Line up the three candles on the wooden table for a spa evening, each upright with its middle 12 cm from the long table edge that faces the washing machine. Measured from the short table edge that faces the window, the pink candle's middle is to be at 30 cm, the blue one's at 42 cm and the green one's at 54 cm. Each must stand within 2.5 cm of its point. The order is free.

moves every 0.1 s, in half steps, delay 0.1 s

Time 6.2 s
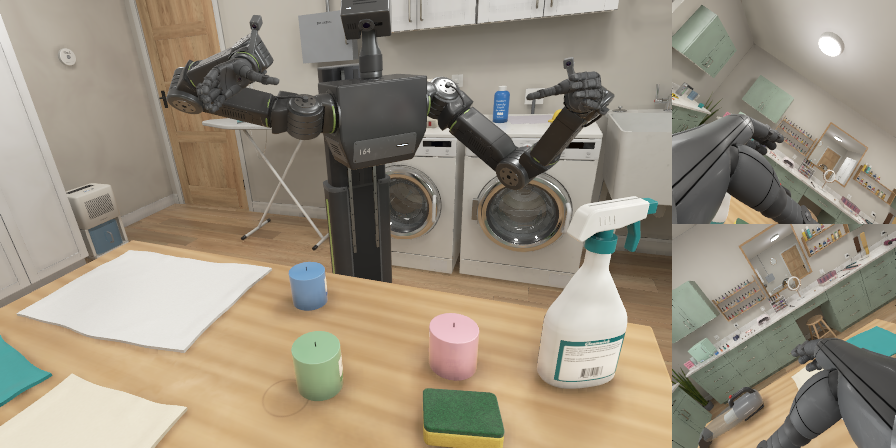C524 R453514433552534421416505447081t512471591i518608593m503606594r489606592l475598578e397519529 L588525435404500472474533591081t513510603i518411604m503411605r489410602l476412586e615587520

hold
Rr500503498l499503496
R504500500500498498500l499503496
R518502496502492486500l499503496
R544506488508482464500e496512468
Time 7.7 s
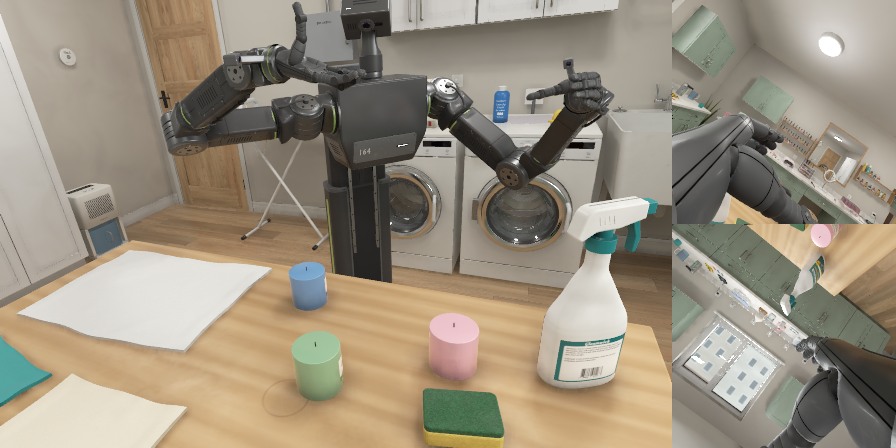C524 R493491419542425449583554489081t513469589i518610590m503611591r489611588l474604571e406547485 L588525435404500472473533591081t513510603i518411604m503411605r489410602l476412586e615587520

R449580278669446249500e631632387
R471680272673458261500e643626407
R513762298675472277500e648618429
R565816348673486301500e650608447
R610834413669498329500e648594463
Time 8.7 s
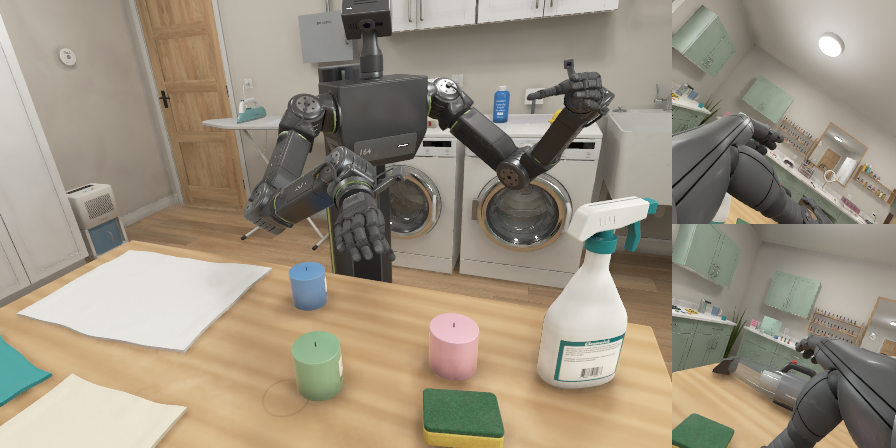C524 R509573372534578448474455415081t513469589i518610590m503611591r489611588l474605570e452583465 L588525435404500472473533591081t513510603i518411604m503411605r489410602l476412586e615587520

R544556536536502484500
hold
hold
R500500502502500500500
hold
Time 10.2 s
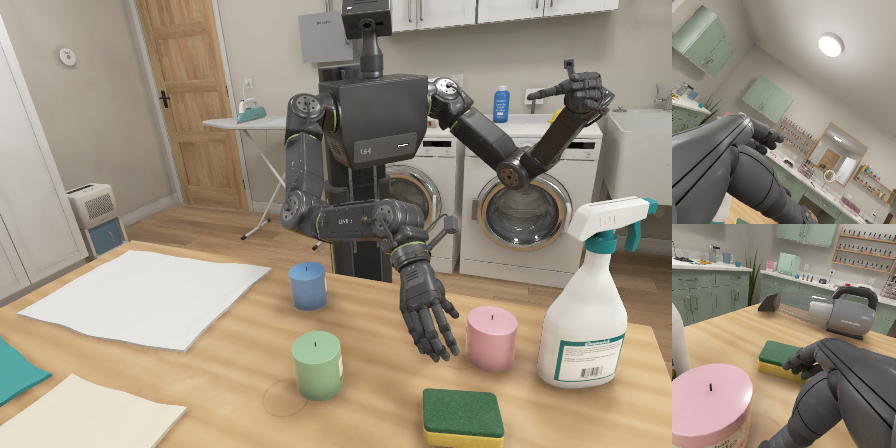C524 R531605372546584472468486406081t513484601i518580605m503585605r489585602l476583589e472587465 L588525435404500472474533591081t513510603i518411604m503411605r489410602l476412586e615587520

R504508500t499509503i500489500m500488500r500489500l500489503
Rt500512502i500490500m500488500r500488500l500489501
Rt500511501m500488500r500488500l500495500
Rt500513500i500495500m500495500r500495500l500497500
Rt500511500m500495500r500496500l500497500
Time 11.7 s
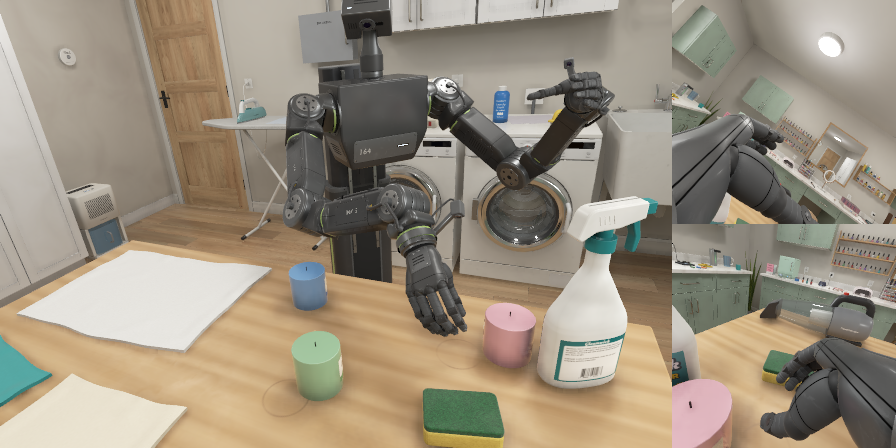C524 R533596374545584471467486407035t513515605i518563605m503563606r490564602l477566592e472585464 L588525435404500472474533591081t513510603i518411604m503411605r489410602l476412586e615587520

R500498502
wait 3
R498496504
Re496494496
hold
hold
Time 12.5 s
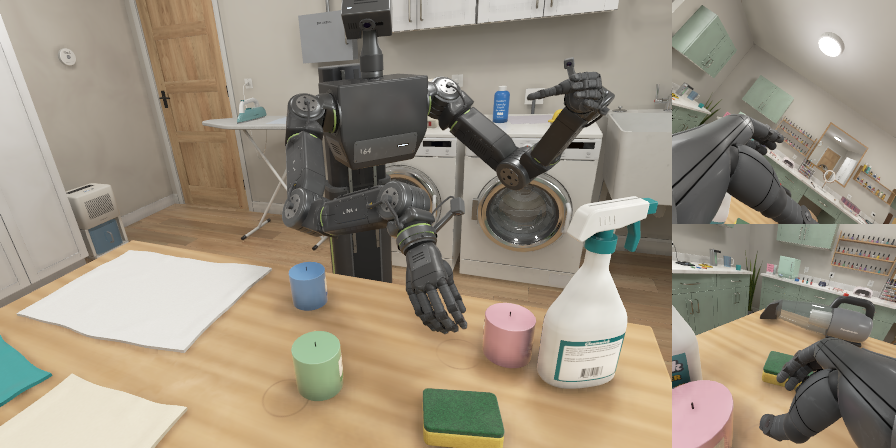C524 R533596374546584471467486407036t513515604i518564605m503563606r490564602l477566592e472585464 L588525435404500472474533591081t513510603i518411604m503411605r489410602l476412586e615587520

hold
hold
R510492508t500495500i500505500m500506500r500505500l500506500
R522488514t500489500i500511500m500512500r500511500l500511500
R532484518500502500500t500485500i500516500m500516500r500515500l500513498
R536486518t500483500i500517500m500517500r500517500l500513496
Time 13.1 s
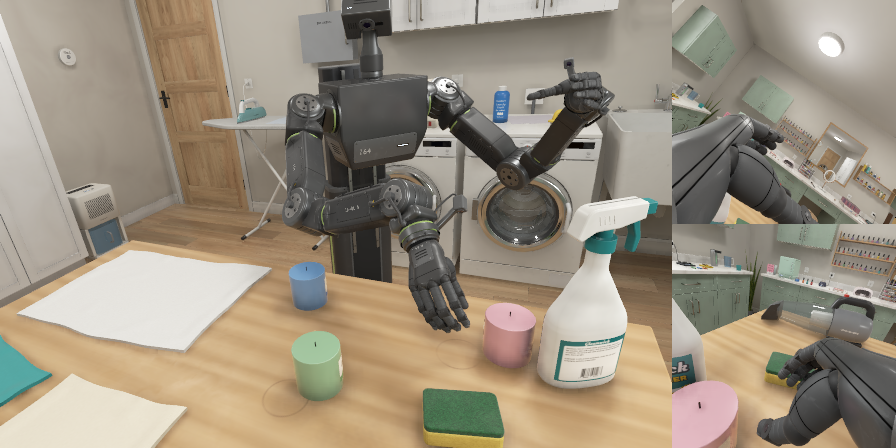C524 R535595375545584471467486407051t513508604i518571605m503572606r489572603l477574592e472585463 L588525435404500472474533591081t513510603i518411604m503411605r489410602l476412586e615587520

R540488518t500483498i500517498m500517499r500517499l500511495
R540492518500502498500t500483494i500516494m500517495r500516496l499514491
R540496518500504498500t501483492i500515492m500517492r500513494l499516489
R540500516t500488493i500512492
R540506516500504500500i500509494r500507495
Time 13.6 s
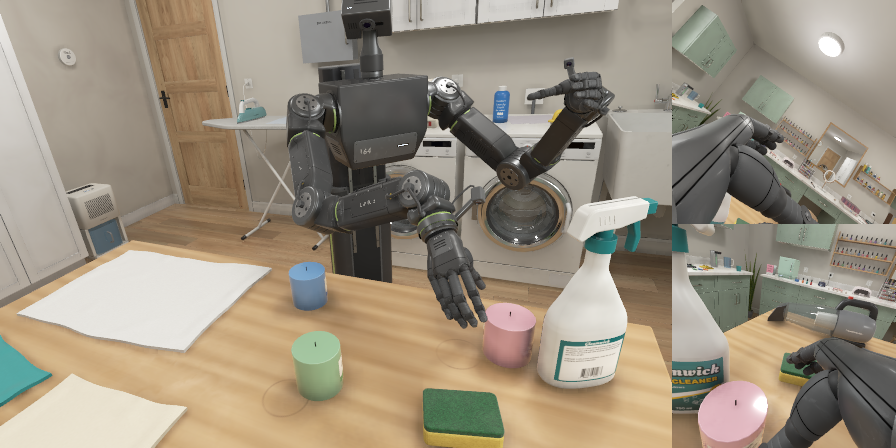C524 R544593379546584471465486407081t513479597i517598600m503600599r489598597l476596580e479584464 L588525435404500472474533591081t513510603i518411604m503411605r489410602l476412586e615587520

R536508516i500506495
R526506512r500503498
hold
hold
R500500502
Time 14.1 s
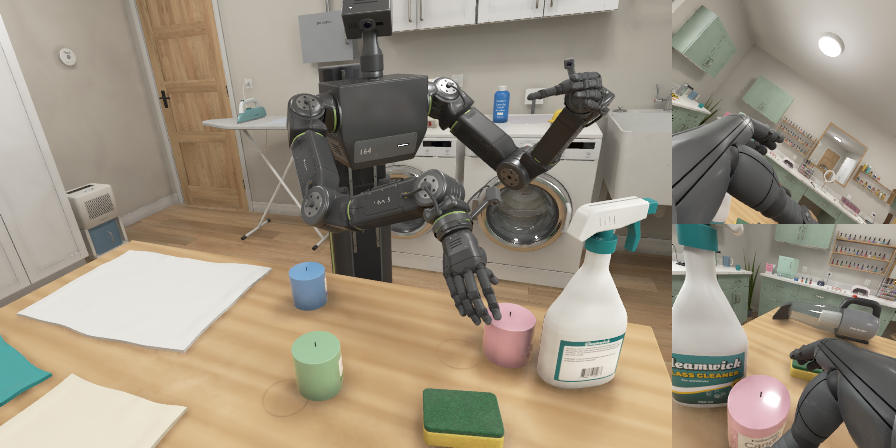C524 R549595381545584470464486408081t513477596i517601599m503602598r489602594l476598578e483585464 L588525435404500472474533591081t513510603i518411604m503411605r489410602l476412586e615587520

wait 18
Ri500502498
Ri500502498
Ri500502498
Ri501503497
Ri501503497
hold
Ri500503497
Ri500503497
Ri500503497
Ri500503497
Ri500503497
Ri500503497
Rt500501501i500500499m500498501l500499501
R508514496t500506504i500482507m500493505r500494504l500494505
R518536486t500512507i500478506m500487507r500489507l500489508
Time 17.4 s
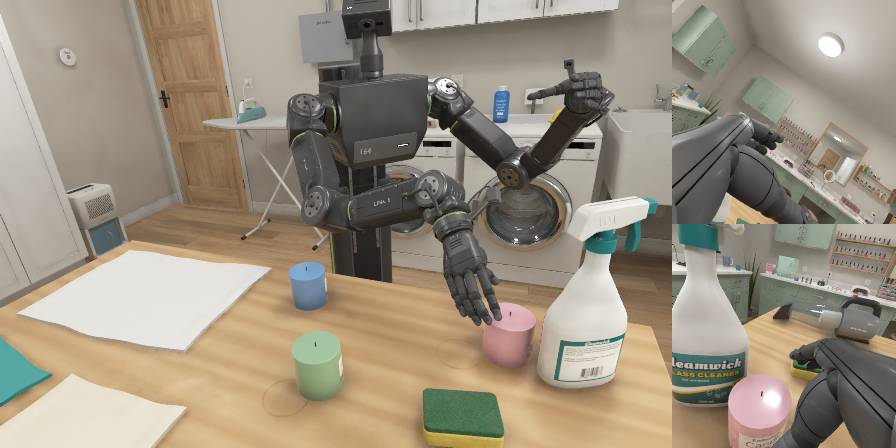C524 R549595381545584470464486408081t513478596i517599600m503601598r489602595l476597578e483585464 L588525435404500472474533591081t513510603i518411604m503411605r489410602l476412586e615587520

R528554480i500483504m500487506r500489507l500490507
R530558478t500508504i500490500m500487503r500488504l500491506
R526548486t500505502i500490499m500489501r500488502l501493504
R518538492t500509502i500499500m500488500r500489500l501494503
R510520498t500508501m500488500r500488500l500494503
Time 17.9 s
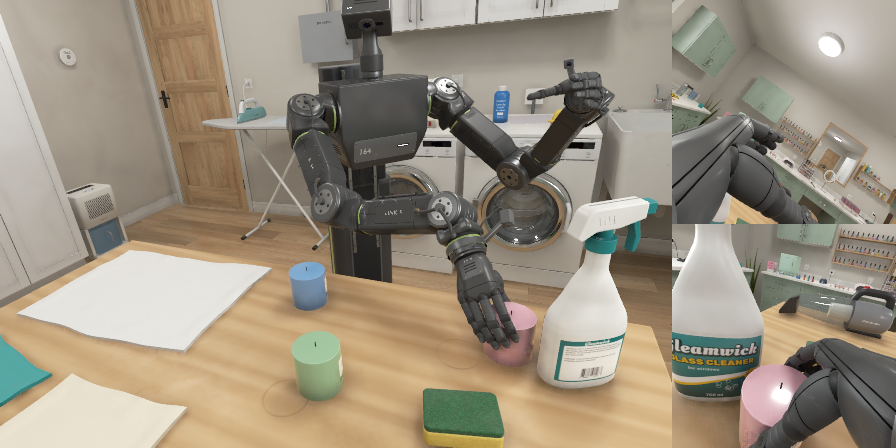C524 R554604377545584470464486408075t512491604i517575605m503582605r489583602l477583588e488583465 L588525435404500472473533591081t513510603i518411604m503411605r489410602l476412586e615587520

Rt500497499m500488500r500488500l500491503
Rt500498500i500498500m500494500
Rt501522502i500487501m500497500r500497500
Rt502545499i500479500m500494499r500497500
Rt503553493i499476498m500489498r500494499
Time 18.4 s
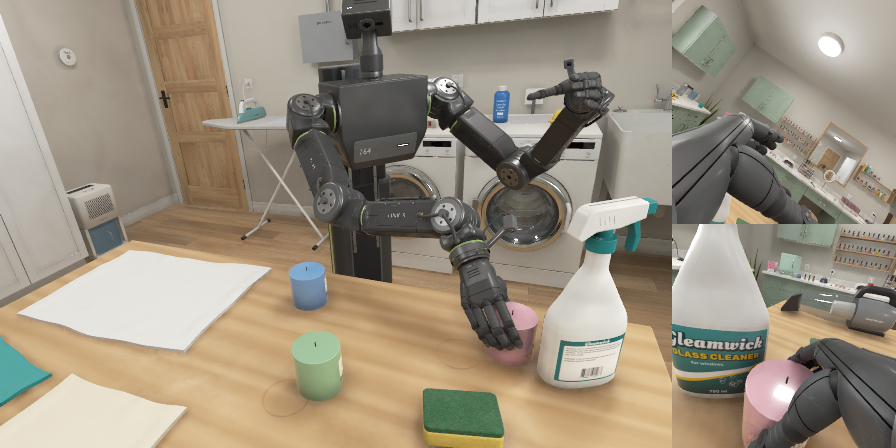C524 R555606377545584470464486408066t513497605i518576605m503575605r489572602l477573592e490583465 L588525435404500472473533591081t513510603i518411604m503411605r489410602l476412586e615587520

R498488502t502548493i499475498m500487498
R498470502m500486498r501493499
R492448506r501493500e490488488
R486432514e482488486
R484440516
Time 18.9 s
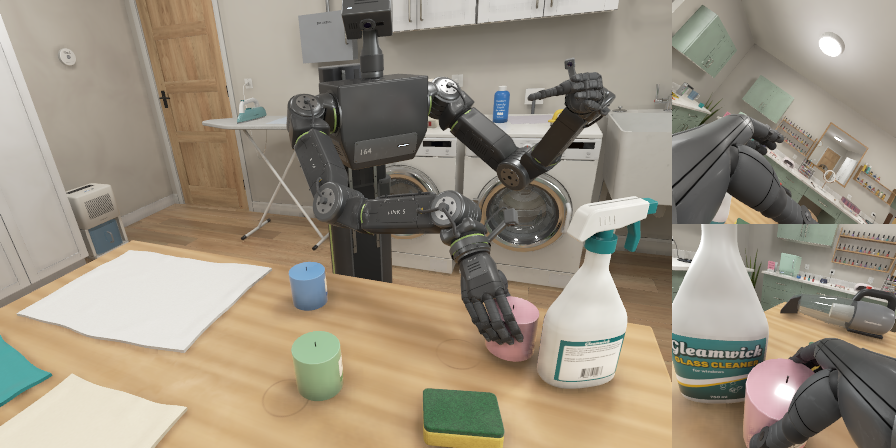C524 R555602377545584470464486408065t513498605i517575605m503575605r489572602l477573592e490583465 L588526435404500472474533591081t513510603i518411604m503411605r489410602l476412586e615587520

R488460512
hold
hold
hold
hold
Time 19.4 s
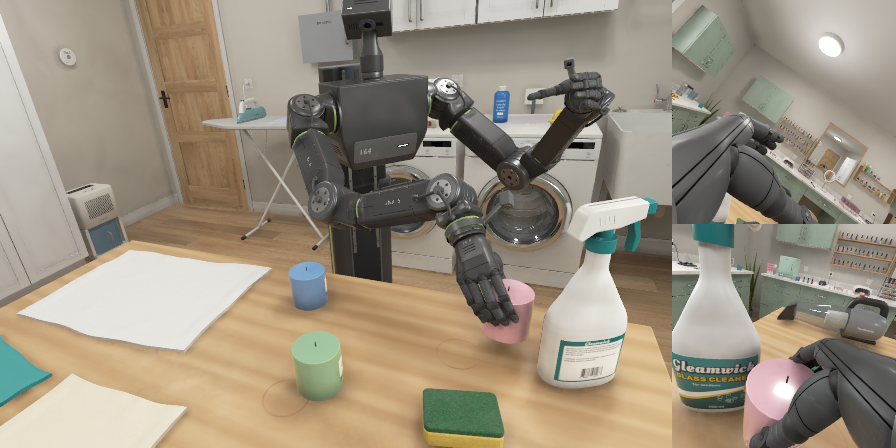C524 R553596378545584470464486408065t513498605i517575605m503575605r489572602l477573592e487582464 L588525435404500472474533591081t513510603i518411604m503411605r489410602l476412586e615587520

Rt501547493
R496496502
R496496502
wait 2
R476486520500496500500
R454480538500492500500e432516498
R430488556500488500500e400528505
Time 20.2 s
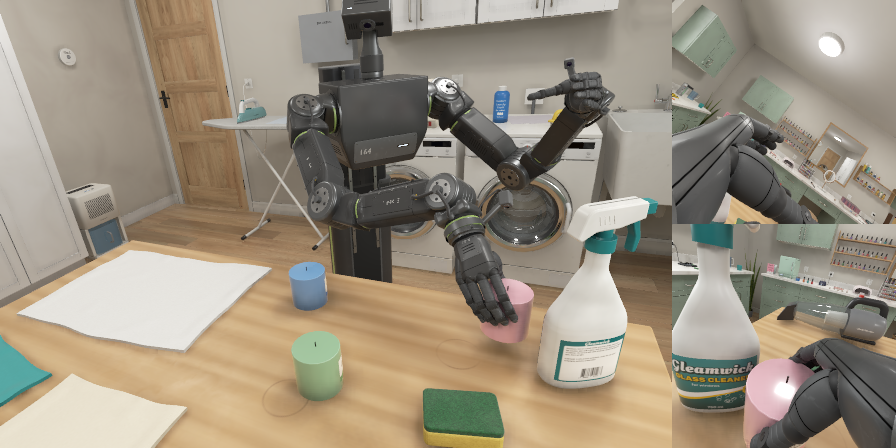C524 R552595379545584470465486408065t512498605i517575605m503575605r489572602l477573592e486582464 L588525435404500472473533591081t513510603i518411604m503411605r489410602l476412586e615587520

R420506566500484500500e386536515
R430536558500482500500e402540527
R448558544502484500500e426538530
R470562526e456528526
R484554516
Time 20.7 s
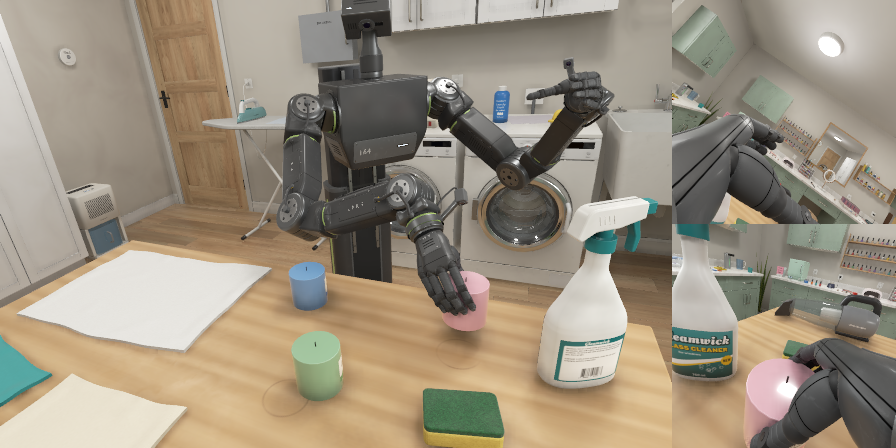C524 R539600389548584475474486404065t512498605i517575605m503575605r489572602l477573592e465591468 L588525435404500472474533591081t513510603i518411604m503411605r489410602l476412586e615587520

R492534508500498500500
Rt501546493
hold
hold
hold
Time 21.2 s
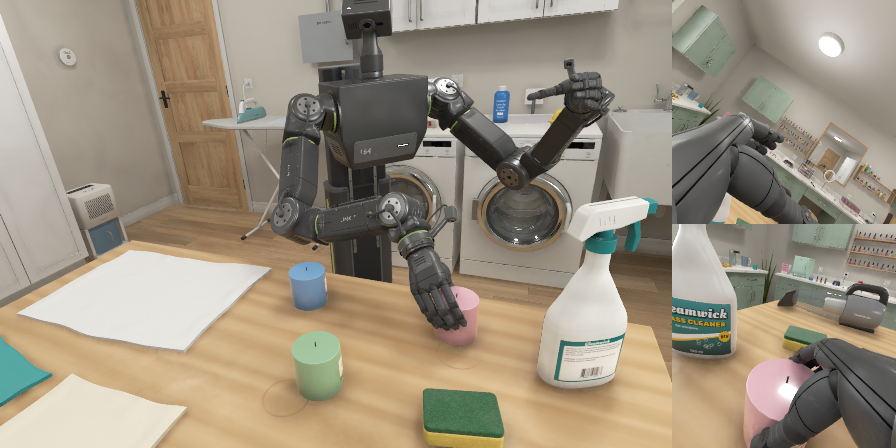C524 R537606390548584476476486404065t512498605i517575605m503575605r489572602l477573592e464592470 L588525435404500472474533591081t513510603i518411604m503411605r489410602l476412586e615587520

R500498502t500524500i500488500m501493499r500496500
R500496502t500500501i500500501m500499500r500500501
Rt500499500i500501500m500501500r500501500l500501500
Rt500500501i500501500m500502500r500502500l501500500
R500496502t500501501i499500500m500502500r500502499l500503500
R496492504t501501500i500501500m500502500r500503500l500503499
R480472512t501496498i500507500m500512500r500513500l499511496
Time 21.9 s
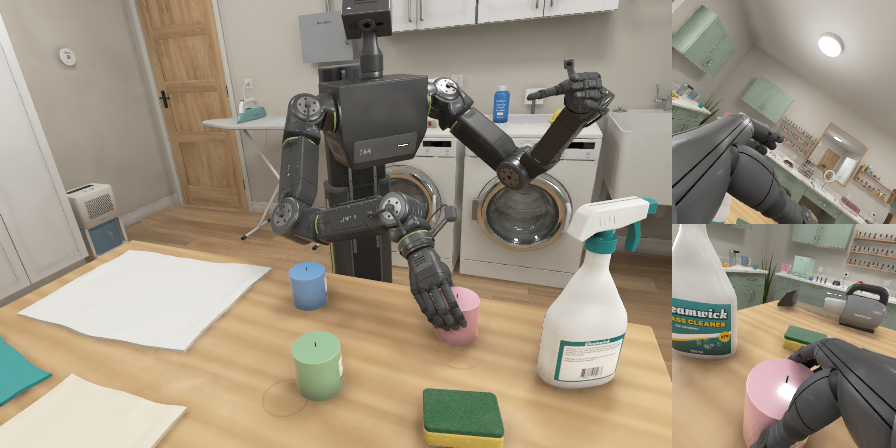C524 R538606390548584476476486404075t511492604i517580605m503578605r489574602l477574592e464592470 L588525435404500472474533591081t513510603i518411604m503411605r489410602l476412586e615587520

R460452522t501487494i501517496m500517498r501518498l500514493
R434438536t500483491i501521491m500517494r501518495l500516490
R412436548500502502500t500486492i500514492m500513493r501515493l500515489
R394444557502506502500t499494496i500505496r500510494
R386454563502508504500t500500499i500502497r500506496l499507494e394484527
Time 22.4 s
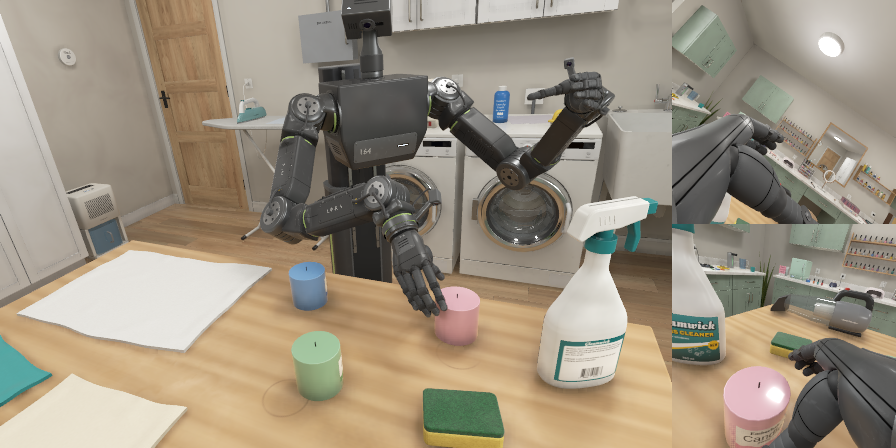C524 R529597395548584475475486404081t512477596i518600599m503598600r490596598l477592583e456592470 L588525435404500472474533591081t513510603i518411604m503411605r489410602l476412586e615587520

R380466565502510504500t500502501e374462527
R378476567502510504500e354432529
R376484567502510504500r500501500e346406535
R376490569504510504500e354400549
R374496569504512506500e364398565
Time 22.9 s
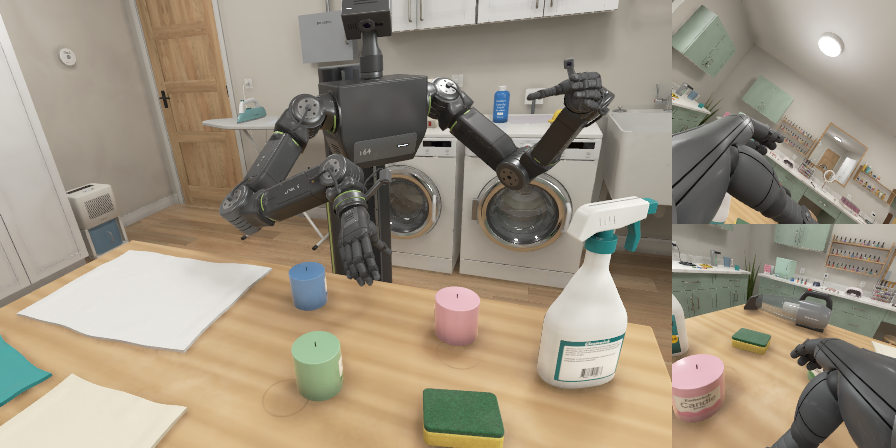C524 R506590407545585472469485406081t512477596i518601597m503602598r490602594l476599577e430583476 L588525435404500472474533591081t513510603i518411604m503411605r489410602l476412586e615587520

R376500569504512504500
R376506569502512506500
R380512567502510504500
R392518561502508504500
R410520553e470282542
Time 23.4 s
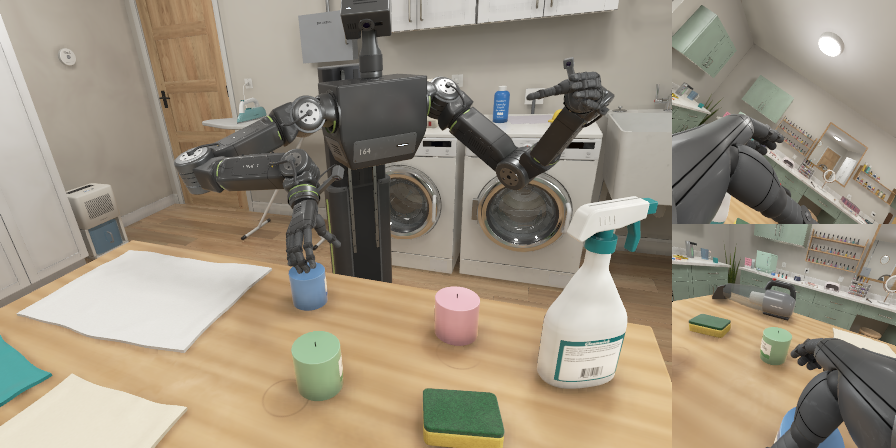C524 R478591421540586468461485409081t512477596i518601596m503602598r490603594l476599577e402549494 L588525435404500472474533591081t513510603i518411604m503411605r489410602l476412586e615587520

R440516540504502504500e496352522
hold
hold
hold
hold
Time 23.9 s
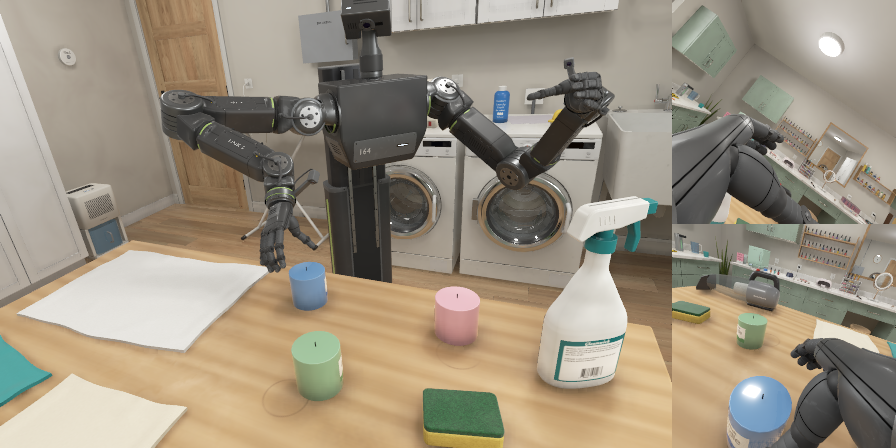C524 R468594427538587469460486410081t512477596i518601596m503602598r490603594l476599577e401530497 L588525435404500472473533591081t513510603i518411604m503411605r489410602l476412586e615587520

hold
R510522492t500505503i500495504m500494504r500494504l500495504
R520546482t500511507i500490507m500488507r500488507l500490508
R526560478t501511506i500488507m500487506r500488507l500489508
R524560480t501508504i500486505m500487503r500488504l500490506
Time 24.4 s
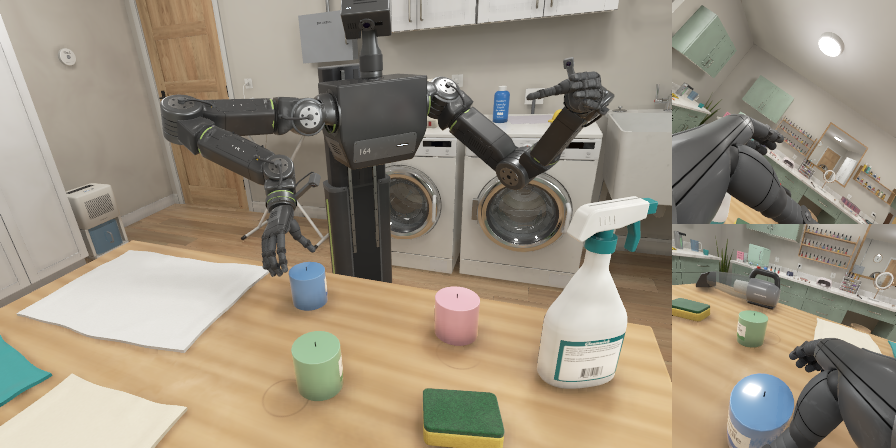C524 R469597426538587469460486410081t512482599i518598600m503596602r490597598l477593582e401536496 L588525435404500472474533591081t513510603i518411604m503411605r489410602l476412586e615587520

R520546486t500508503i500486503m500488501r500488501l500490505
R516530494t500511502m500488500r500488500l500489504
R510516500t500510501i500491500m500488500r500488500l500488502
Rt500496499i500501500m500488500r500487500l500489501
Rt500507501i500495501m500498500r500496500l500503499
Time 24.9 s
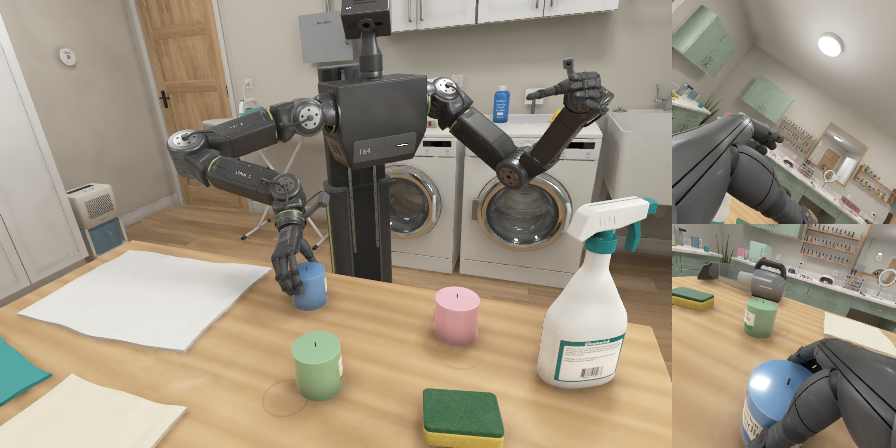C524 R473605422538587469460486410070t513496604i518580605m503578605r490577602l477572592e402554495 L588525435404500472474533591081t513510603i518411604m503411605r489410602l476412586e615587520

Rt501528502i499487502m501495500r500501500
Rt502548497i499477500m501492499
R502498502t502548494i499474499m501487499r500494500
R504482500
R506462498i499476499r500493500
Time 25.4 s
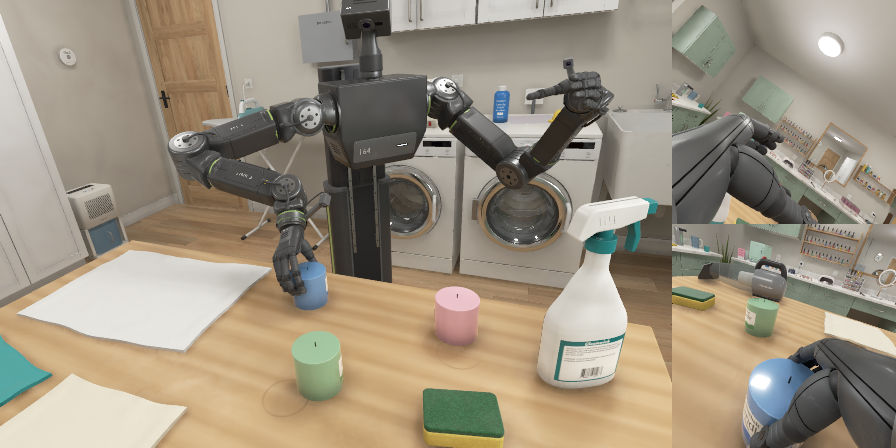C524 R473606423538587470460486410066t513499605i518578605m503577605r489573602l477575591e402554495 L588525435404500472474533591081t513510603i518411604m503411605r489410602l476412586e615587520

R518442492r501495500
R526434490
R526448492
R516468496
hold
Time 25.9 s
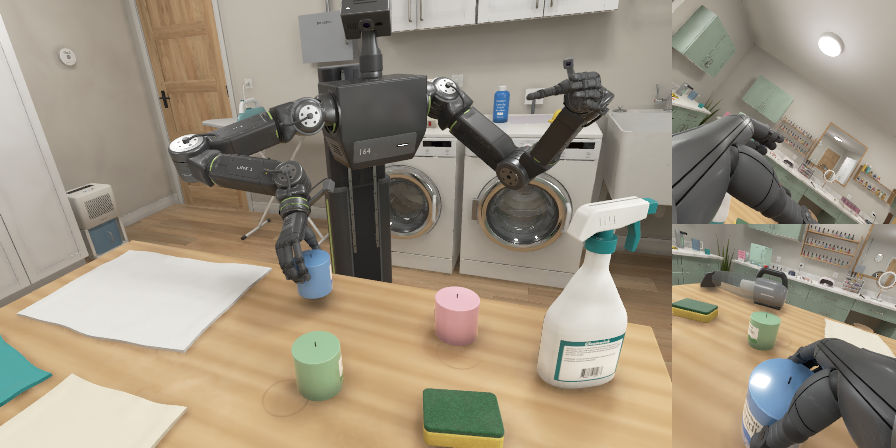C524 R476597421538587469459486410065t513499605i518577605m503577605r490573602l477575591e403556493 L588525435404500472474533591081t513510603i518411604m503411605r489410602l476412586e615587520

R502492502
hold
hold
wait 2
R502496502
hold
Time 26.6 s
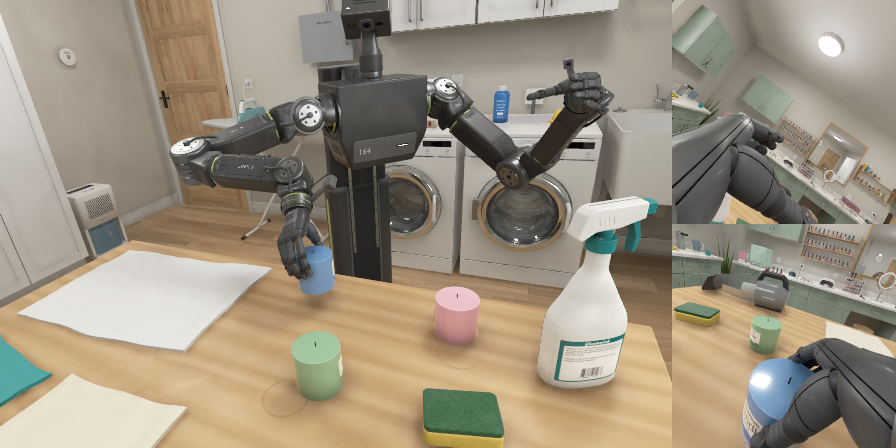C524 R477596420538587469460486410065t513499605i518577605m503577605r490573602l477575591e404557492 L588525435404500472474533591081t513510603i518411604m503411605r489410602l476412586e615587520

hold
hold
R528490488500498500500
R558484472500496500500
R590482455500492498500
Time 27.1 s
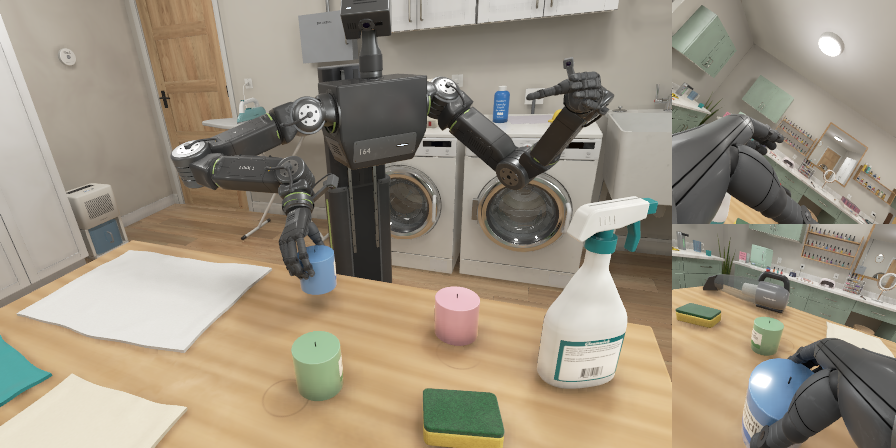C524 R479595419538587470460486409065t513499605i518577605m503577605r490573602l477575591e404559492 L587525435404500472474533591081t513510603i518411604m503411605r489410602l476412586e615587520

R612486445500488500500
R622496441498486500500
R624508441498486500500
R608532451498488500500
R588552460498490500500e582542466
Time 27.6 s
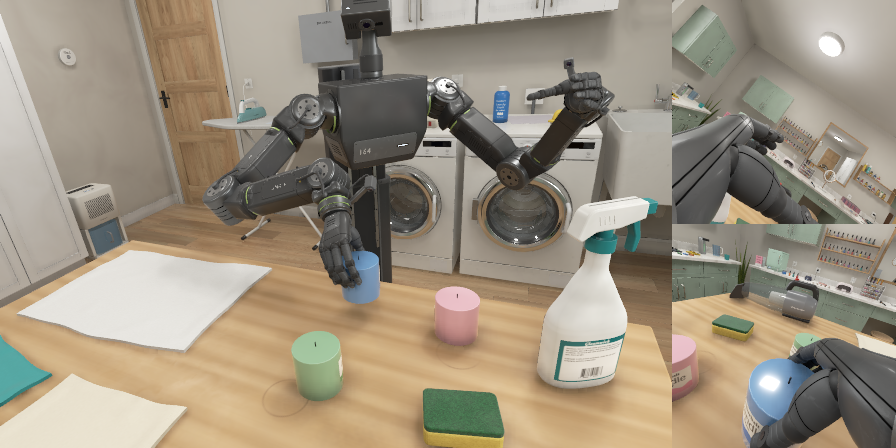C524 R501595408541587473467487407065t513499605i518577605m503577605r490573602l477575591e424579479 L588525435404500472473533591081t513510603i518411604m503411605r489410602l476412586e615587520

R556562476e552532486
R530556488e528524498
R512538498e512516504
hold
R500506502
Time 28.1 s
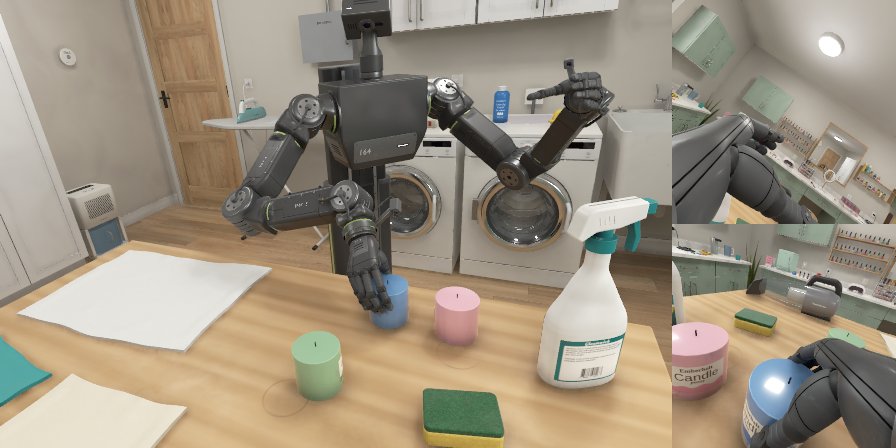C524 R511605403541587474470486406065t513499605i518577605m503577605r490573602l477575591e435586475 L588525435404500472474533591081t513510603i518411604m503411605r489410602l476412586e615587520

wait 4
Rt501545493r501494500
R498500502
hold
hold
Rt500535498i499483500m500490499r500496500
Rt500512501i500494501m500497500r500499500
R500498502t500499500i500501500m500501500r500501500
Rt500499500i500501500m500501500r500501500l500502500
R500496502t499499500i500501500m500502500r500502500l500503499
